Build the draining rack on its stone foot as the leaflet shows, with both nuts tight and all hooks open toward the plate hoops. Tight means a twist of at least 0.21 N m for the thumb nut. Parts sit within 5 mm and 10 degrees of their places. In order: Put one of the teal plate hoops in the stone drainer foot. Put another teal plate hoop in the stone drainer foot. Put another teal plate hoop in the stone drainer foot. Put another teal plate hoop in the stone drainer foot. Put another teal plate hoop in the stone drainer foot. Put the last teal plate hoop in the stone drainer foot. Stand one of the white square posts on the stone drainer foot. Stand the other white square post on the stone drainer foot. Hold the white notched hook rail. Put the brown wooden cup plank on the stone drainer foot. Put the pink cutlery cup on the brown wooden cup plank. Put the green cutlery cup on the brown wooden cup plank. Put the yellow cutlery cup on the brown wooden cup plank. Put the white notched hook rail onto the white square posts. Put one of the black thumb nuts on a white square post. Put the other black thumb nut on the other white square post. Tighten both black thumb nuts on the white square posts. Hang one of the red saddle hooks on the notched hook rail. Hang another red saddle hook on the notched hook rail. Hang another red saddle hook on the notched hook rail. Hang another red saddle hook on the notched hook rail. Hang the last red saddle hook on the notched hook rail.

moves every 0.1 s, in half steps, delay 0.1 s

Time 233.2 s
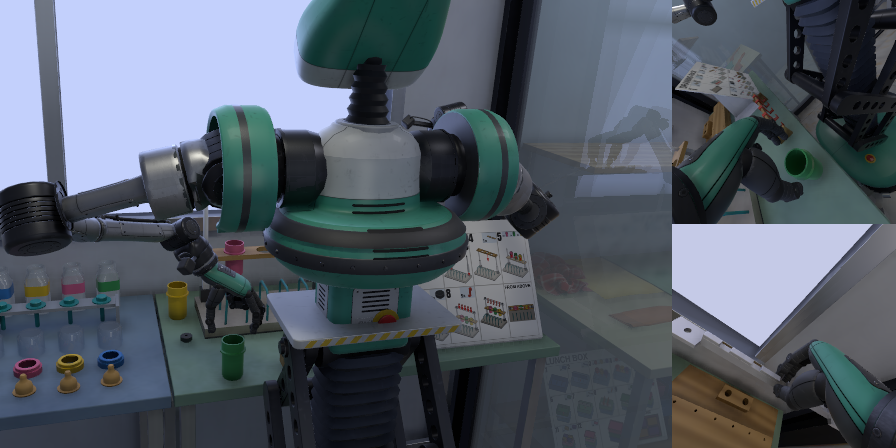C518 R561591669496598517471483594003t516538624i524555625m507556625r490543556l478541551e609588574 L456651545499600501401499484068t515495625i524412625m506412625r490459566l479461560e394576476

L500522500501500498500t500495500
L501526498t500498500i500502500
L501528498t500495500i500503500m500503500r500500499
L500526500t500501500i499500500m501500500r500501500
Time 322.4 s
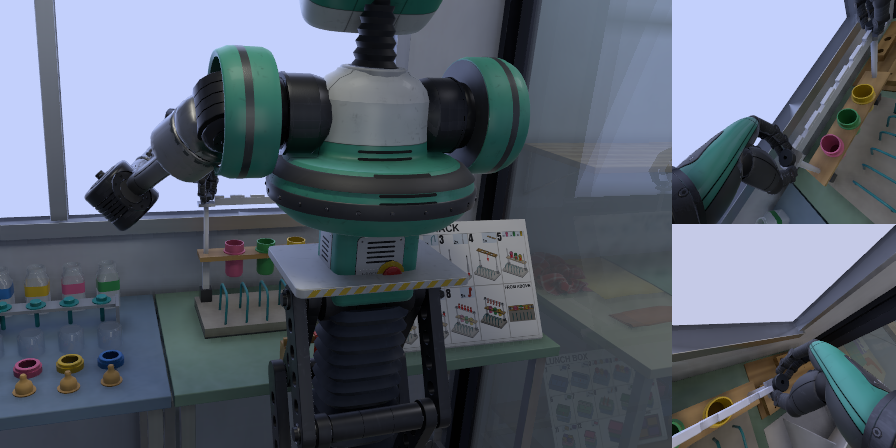C518 R500603646500600502543498590024t515528624i524566625m506566625r490540560l478540554e561576581 L428604621499600500498500400024t516473624i523433625m507435625r490460560l479460554e414577516

R502500499498410499500t500498500i500502500m500503500 L501498498500408500500t500502500i500498500m500498500
R504498499500406500500t500495500i500505500m500505500r500500501l501500501 L502500499500406500500t500505500i500495500m500495500r500500501l500500501
R502500501499404502500t500495500r500500503l501499502 L502500501498404499500m500495500r500500503l501501502
R499500502498404501500t500496500r500501503l501499503 L501500502498404501500m500496500r500500504l501502503e552502553
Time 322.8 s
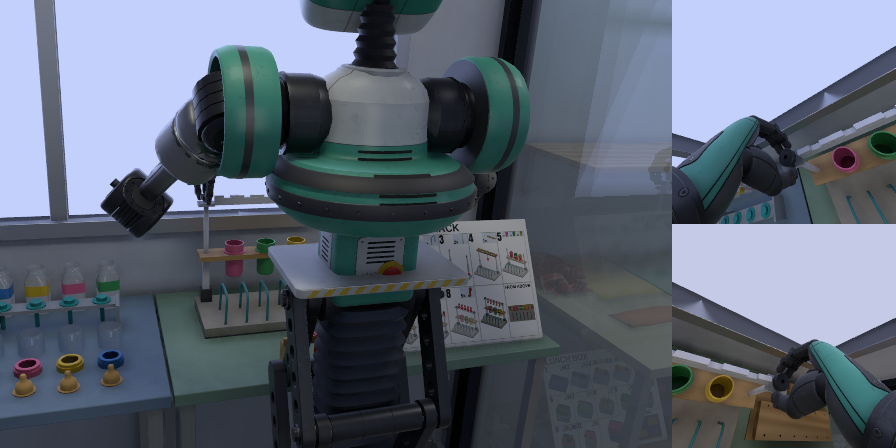C518 R500603646501600501486499599031t515524624i524570625m506571625r490540561l479540555e574576580 L428604621500600500553500415031t516476624i524430625m507431625r490460560l478460554e419580519

R500500500498404501500r500501503l500499503 L502500501498404501500r500500504
R501498502499412502500r500500502 L500500500498410501500l500500502
R501496502501444502500r500500502l500500502e521482506 L502500501498442501500r500500502
R500498500499478502500t501503500i500497500m500497500r500500502 Lt499498501i500503500m500502501l500499502
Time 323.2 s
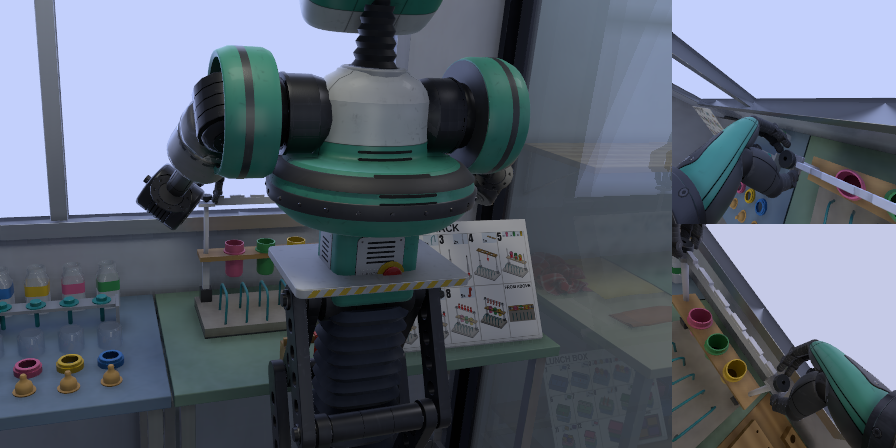C518 R500603646501600501429500570035t514522624i524572625m506572625r490540564l479539558e584573581 L428604621500600500594500465035t516478624i524428626m507428625r490460565l479462558e431580531

R499498498t501505500i500495500m500495500 L499500498t499496501i500506500m500500501
Ri500495500m500495500 Lt500496500
Rt500504500i500496500m500495500 Li500502500m500502500
R502500501500508500500m500498499 L500500500500506500500t501492498i500504499m499507498
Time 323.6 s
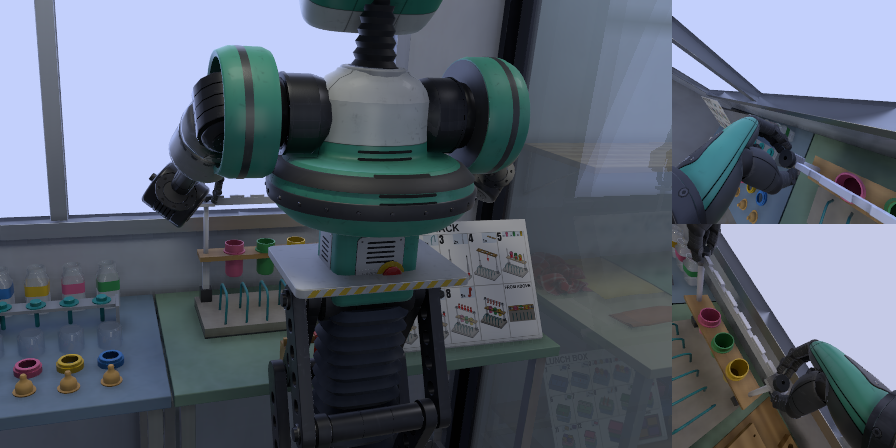C518 R500603646501600501426500567025t515527624i524566625m506567626r490540566l479539559e585572581 L428604621500600500595500469028t515474624i524433626m507429626r490460566l479461559e433580533

R502500501502538501500t501511498i499495499m500495498r500500498l500500498 L502498501502538501500t500498500i500502500m500503499
R500500500502572501500t502518495i499492498m500492497r500500497 L500498500502574501500t500498500
R497498497502590501500t502516495l501500497 L499496498502592501500t500491498i499506499m500505499r500500498l500500499e436502444
R495498497502596501500t502514496m500491497r500500497 L499498498500594500500t501482495i499511497m500509497r500500497l500500497
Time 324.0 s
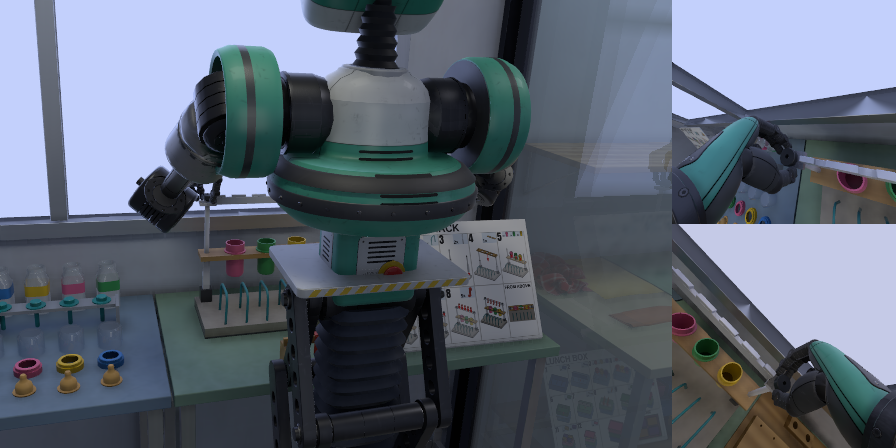C518 R501603646500600501461499592020t515530624i524563625m506566625r491540563l479539557e581575580 L428604621499600500572501431024t516472624i524434626m506432625r491460565l479461559e424581525

R496498499500596500500t502511497i499495499m500493498r500500497l501501497 L500498500501594498500t501481494i499512496m500509497
R498498499501596498500t502509498i499496499 L499498502502594499500t501485495i499513496m500506498r500500497l501499497
R500498500501596498500t502507498i499497499m499494498r499500497l500500498 L502496501502594499500t502488497i498511497m500503500r500500497
R499498498502588499500t502505499i499498499m499495499l500500498 L502496501502588499500t503491498i498509498m500501500l501499498
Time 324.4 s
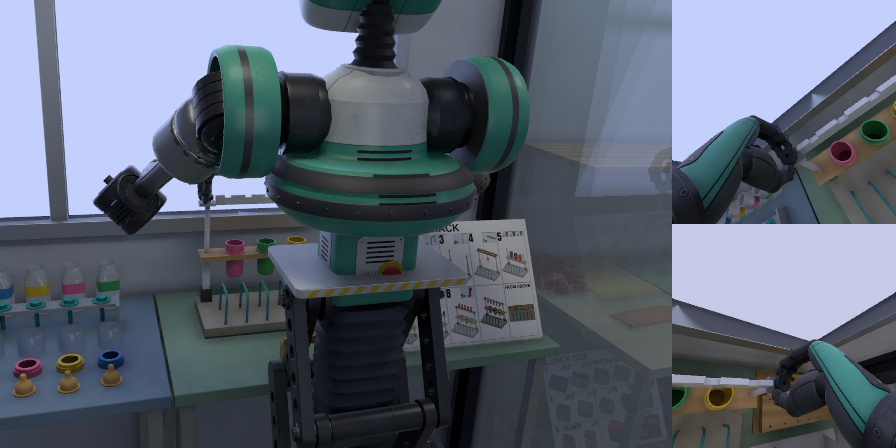C518 R500603646500600501521499598020t515529624i524564625m507566625r491540560l479540554e570577580 L428605621498600499520500402018t514469623i525434626m506439623r491460562l479460556e417579518

R499498498502558499500t502504499m500496499r500501498l500501498 L500496500503556497500t503493498i498508498m499500500r499500497l500500498
R499496498501524498500t501503500i500499500m500497500r500501499l500501499 L500496500501522498500t502495499i499506499m500499500r500500498
R501498498t500501500i500499500m500499500r500500501l500500501 Lt500498499i500502499m501500500r500500501l500500501
R502498499500492500500t500500499i501500500m500500499e509496505 L504498499500494500500t499499500i501500500m501500500
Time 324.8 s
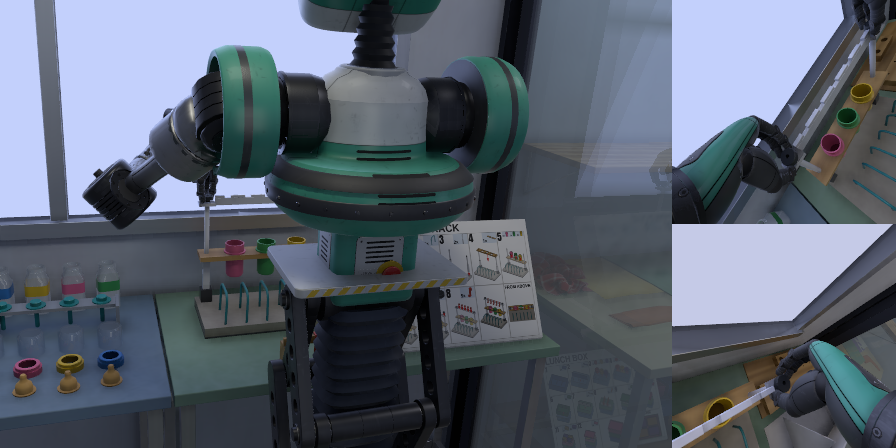C518 R500603646500600501553499585022t514528624i524565625m506567626r490541558l479540553e558575580 L428604621499600500486500401020t515471624i523434626m506438624r491460559l479460554e413576516

R501500498500460500500t500499500i500501500m500501499e543502503 L502498499500460500500t499500500i500499500m500499500
R500500500500426500500t501498500i500502500m500502500 L501500498500426500500t500501500i500498500m500498500
R502500501498410499500t500498500i499503500m500502500 L502500499500408500500t500501500i500497500m500497500
R502498501498406499500t500495500i500506500m500505500r500500501l501499501 L502500501500404500500t501505500i500494500m500494501r500500501l500500501
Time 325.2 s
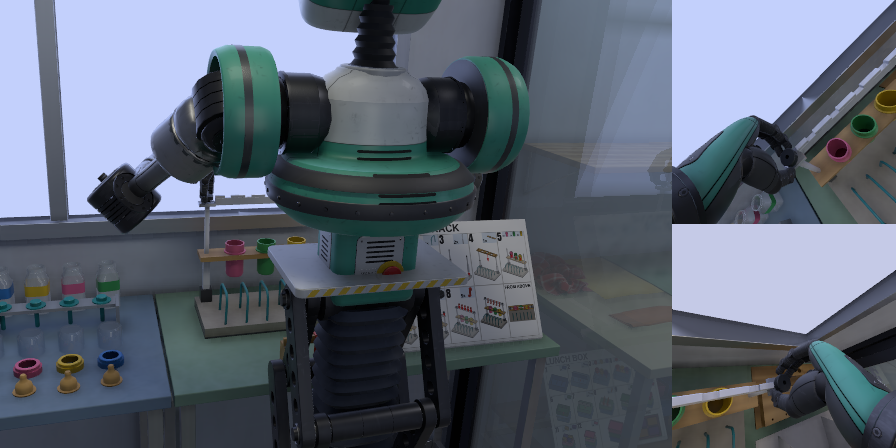C518 R500603646501600501511499599026t515526624i524567625m506569626r490540559l478540554e570576581 L428604621500600500530500404024t513473624i524432626m507436624r491460561l479460555e417579517

R502500501498404501500t500495500m500504500r500500502l501499503 L502500501498404501500t501506500i500496500m500492501r500500502l500501502
R502498501499404502500m500502500l500499504e569484498 L500500500498404501500l500501503
R502500501499406502500r500500502 L498500499498404501500t501502500r500500502
R500498500499412502500i500501500r500500502l500500503 L498500499498410501500r500500502l500500502
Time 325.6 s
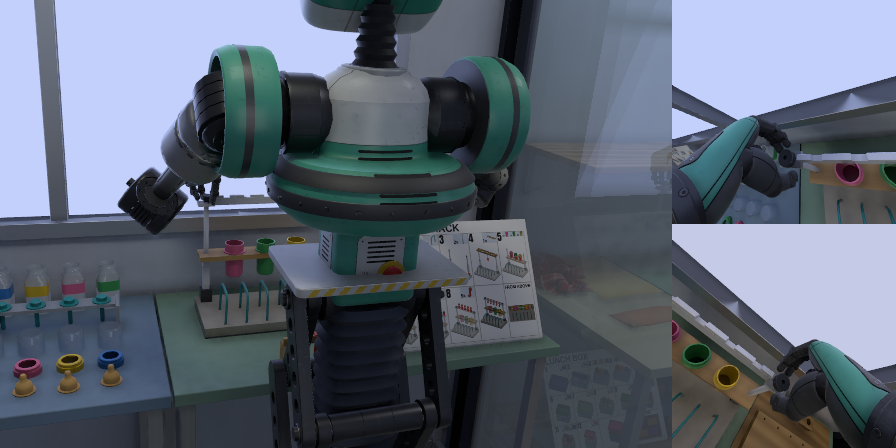C518 R500603646502600501445500583035t515522624i524572625m506573625r490540562l478539557e583573581 L428604621501600500584500445036t514479624i524428626m507428625r491460563l479461558e428581527

R499498502499444502500r500500502 L500500500499442504500r500500502
Rr500500502 L501500498r500500502l500500501
R500498500499496502500r500500502 L499500498
Rr500500502
